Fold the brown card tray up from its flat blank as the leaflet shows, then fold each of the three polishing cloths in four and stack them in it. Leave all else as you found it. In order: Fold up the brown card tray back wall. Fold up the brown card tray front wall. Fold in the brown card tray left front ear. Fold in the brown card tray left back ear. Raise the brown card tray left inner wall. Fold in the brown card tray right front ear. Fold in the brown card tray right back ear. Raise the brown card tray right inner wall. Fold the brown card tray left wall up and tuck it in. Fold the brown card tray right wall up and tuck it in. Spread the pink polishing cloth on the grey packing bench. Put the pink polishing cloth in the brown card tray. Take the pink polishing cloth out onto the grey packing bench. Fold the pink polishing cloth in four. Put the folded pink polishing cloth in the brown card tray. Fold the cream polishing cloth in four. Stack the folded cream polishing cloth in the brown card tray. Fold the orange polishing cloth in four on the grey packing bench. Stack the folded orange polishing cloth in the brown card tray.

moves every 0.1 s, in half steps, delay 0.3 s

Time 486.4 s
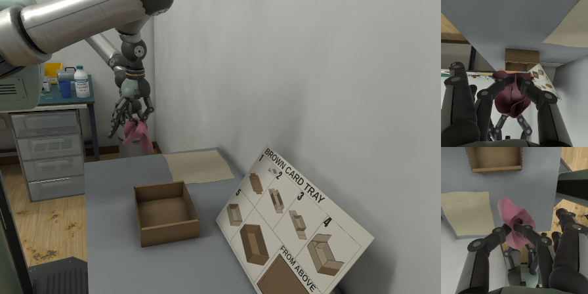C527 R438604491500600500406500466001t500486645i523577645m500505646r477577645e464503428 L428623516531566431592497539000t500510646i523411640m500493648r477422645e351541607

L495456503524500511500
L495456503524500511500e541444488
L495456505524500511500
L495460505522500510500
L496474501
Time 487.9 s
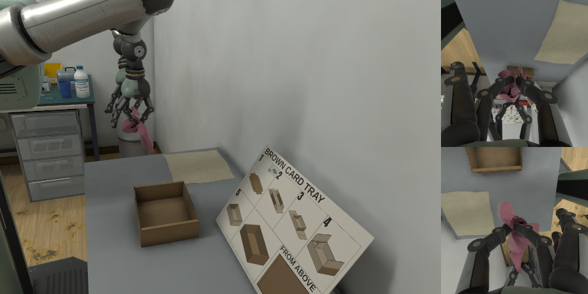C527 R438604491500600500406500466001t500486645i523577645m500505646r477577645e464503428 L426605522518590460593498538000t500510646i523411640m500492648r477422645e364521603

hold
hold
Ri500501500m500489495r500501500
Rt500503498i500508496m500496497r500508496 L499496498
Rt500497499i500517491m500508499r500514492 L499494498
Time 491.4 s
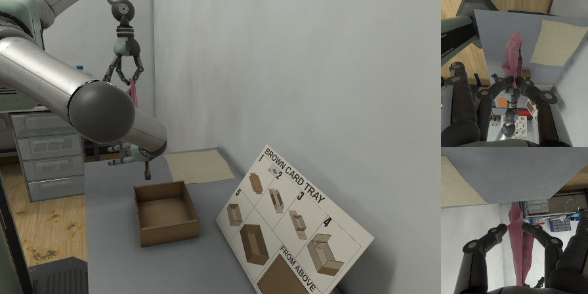C527 R442632483466557575408498461024t500478645i523602629m500520646r477602630e456548365 L425579523510597478593499538000t500510646i523411640m500492648r477422645e368499594

R498498499
hold
R498498501 L496498501
hold
R498498501
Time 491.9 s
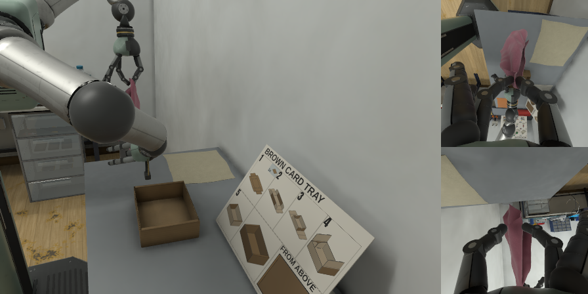C527 R442632483467557575408497461024t500478645i523602629m500520646r477602630e456548365 L425579523510597478593499538000t500510646i523411640m500492648r477422645e368499594

hold
hold
hold
hold
hold
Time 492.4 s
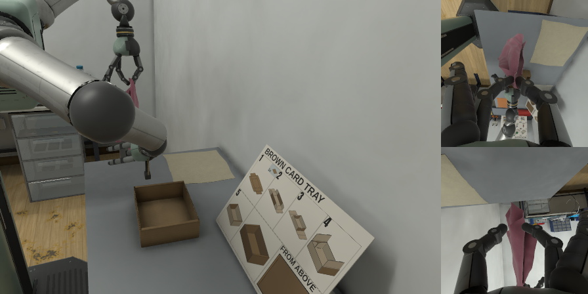C527 R442632483467557575408497461024t500478645i523602629m500520646r477602630e456548365 L425579523510597478593499538000t500510646i523411640m500492648r477422645e368499594

hold
hold
hold
hold
hold
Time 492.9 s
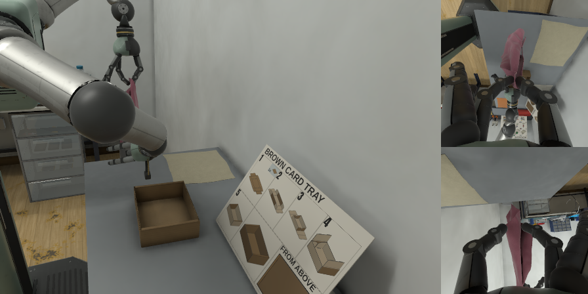C527 R442632483466557575408497461024t500478645i523602629m500520646r477602630e456548365 L425579523510597478593499538000t500510646i523411640m500492648r477422645e368499594

hold
hold
hold
hold
hold
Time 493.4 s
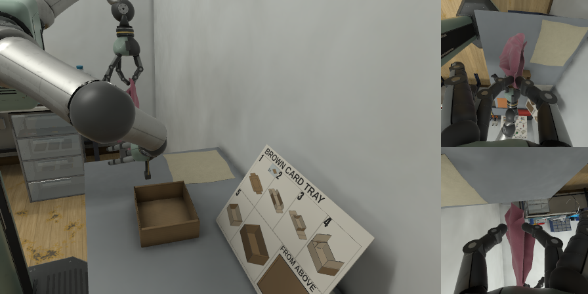C527 R442632483466557575408497461024t500478645i523602629m500520646r477602630e456548365 L425579523510597478593499538000t500510646i523411640m500492648r477422645e368499594

hold
hold
hold
hold
hold
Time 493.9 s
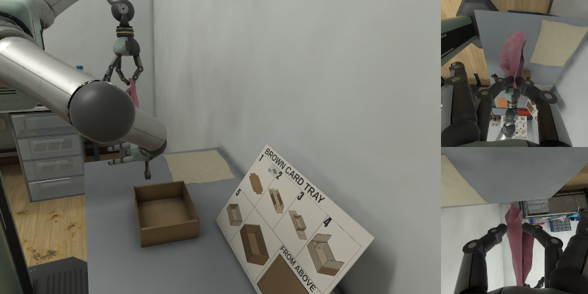C527 R442632483466557575408497461024t500478645i523602629m500520646r477602630e456548365 L425579523510597478593499538000t500510646i523411640m500492648r477422645e368499594

hold
hold
hold
hold
hold
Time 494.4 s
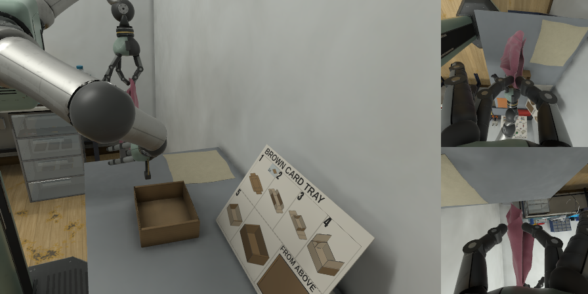C527 R442632483466557575408497461024t500478645i523602629m500520646r477602630e456548365 L425579523510597478593499538000t500510646i523411640m500492648r477422645e368499594

hold
hold
hold
hold
hold
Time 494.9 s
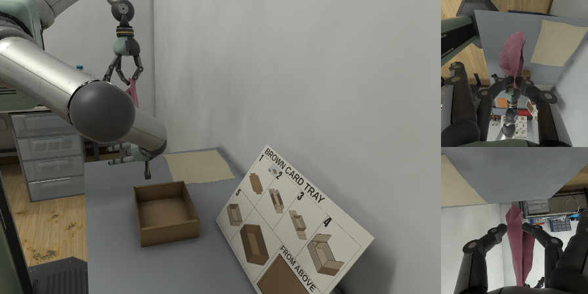C527 R442632483466557575408497461024t500478645i523602629m500520646r477602630e456548365 L425579523510597478593499538000t500510646i523411640m500492648r477422645e368499594

hold
hold
R479496507504506501500t500497500m500503500
R461494512510510503500
R455494514512512503500
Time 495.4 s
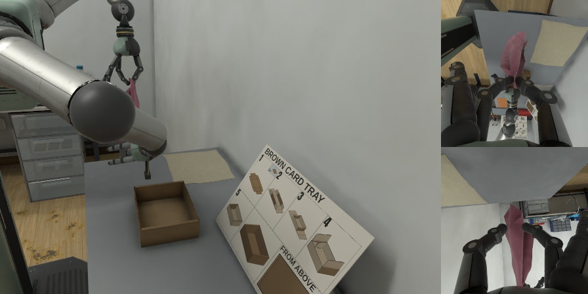C527 R442632483466557575408497461024t500478645i523602629m500520646r477602630e456548365 L425579523510597478593499538000t500510646i523411640m500492648r477422645e368499594

R455492514512514501500
R454492516512514501500
R454494516514512502500
R456494517514512502500 L498500501
R456494515512512501500
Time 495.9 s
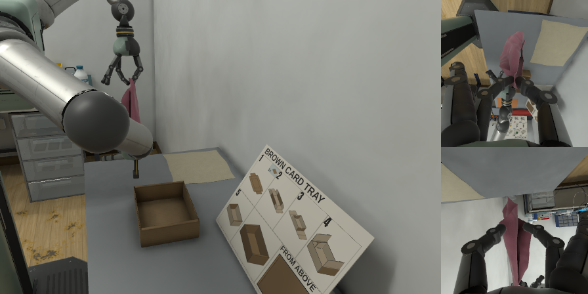C527 R432630487473550582405499470030t500476645i523602629m500523646r477602630e453554362 L425579523510597478593499538000t500510646i523411640m500492648r477422645e368499594

R455494514512512503500
R456494515512512503500
R473496509
L498498499
hold
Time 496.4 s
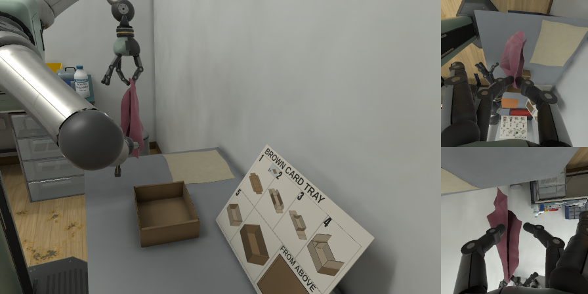C527 R421629492482540590402499481030t500475645i523602629m500523646r477602630e451563363 L425579523510597478593499538000t500510646i523411640m500492648r477422645e368500594

hold
hold
hold
hold
hold
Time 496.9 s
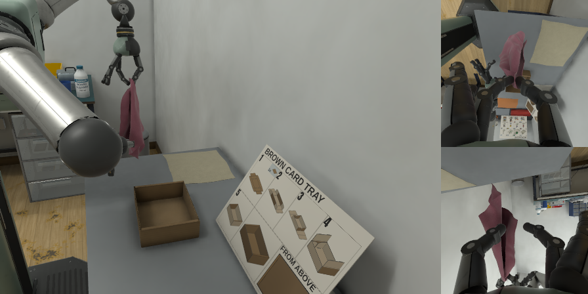C527 R419629492484538591402500483030t500475645i523602629m500523646r477602630e450564363 L425579523510597478593499538000t500510646i523411640m500492648r477422645e368500594

hold
hold
R497500510
R495500519e514506523
R494500523e515510529
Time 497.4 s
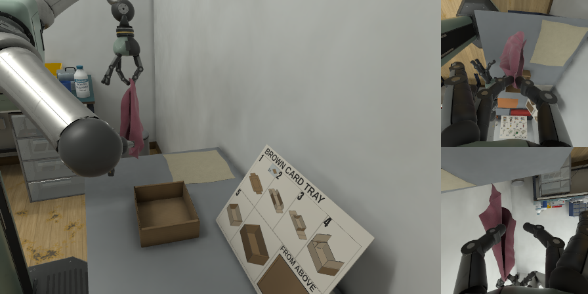C527 R419629492484538591402500483030t500475645i523602629m500523646r477602630e450564363 L425579523510597478593499538000t500510646i523411640m500492648r477422645e368499594

R494500523e511512526
R492500523502500501500e510514525
R492500523
R494500523
R494498521
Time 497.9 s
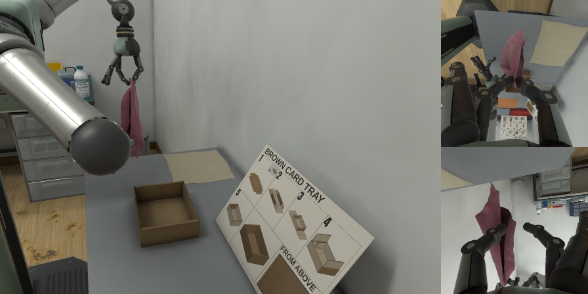C527 R418629498484538591402500482030t500475645i523602629m500523646r477602630e453566369 L425579523510597478593499538000t500510646i523411640m500492648r477422645e368500594

R494498513
hold
hold
Rt500503500m500499500
Rt500506500m500495500
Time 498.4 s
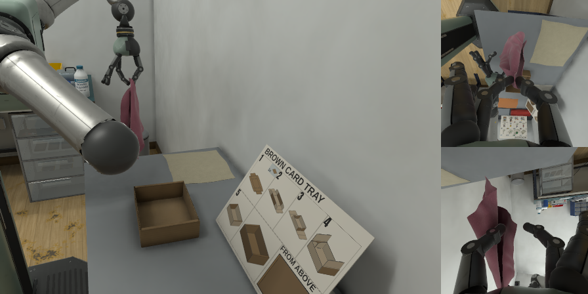C527 R417629503484537591402500482030t500475645i523602629m500523646r477602630e455569373 L425579523510597478593499538000t500510646i523411640m500492648r477422645e368500594

hold
Rt500506500m500495500
Rt500506500m500495500
Rt500506500m500495500
Rt500506500m500495500
Rt500506500m500495500
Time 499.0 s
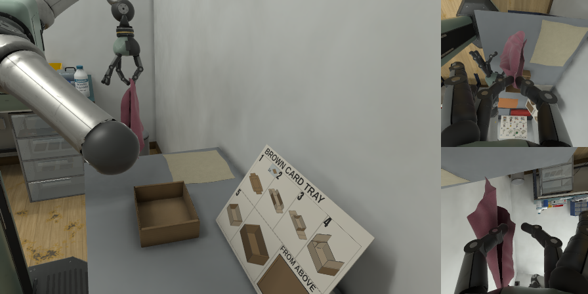C527 R417629503484537591402499482018t500482645i523602629m500518647r477602630e455569373 L425579523510597478593499538000t500510646i523411640m500492648r477422645e368500594

Rt500506500m500495500
Rt500506500m500495500
Rt500506500m500495500
Rt500506500m500495500
Rt500506500m500494500
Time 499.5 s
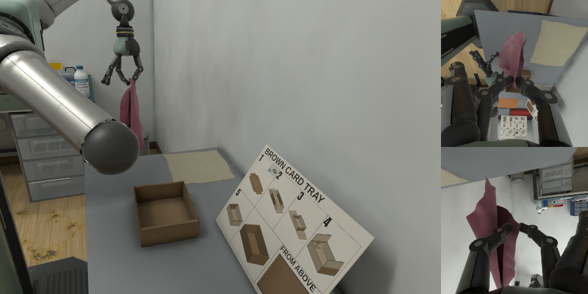C527 R417629503484537591402499482004t500489645i523602629m500511647r477602630e455569373 L425579523510597478593499538000t500510646i523411640m500492648r477422645e368500594

Rt500507499m500493499
Rt500505498m500495498
Rt500510496i500498502m500488495r500499501
Rt500513494i500495504m500483493r500495504
R498500499i500494505m500483493r500492507
Ri500494505
Ri500494505r500494505
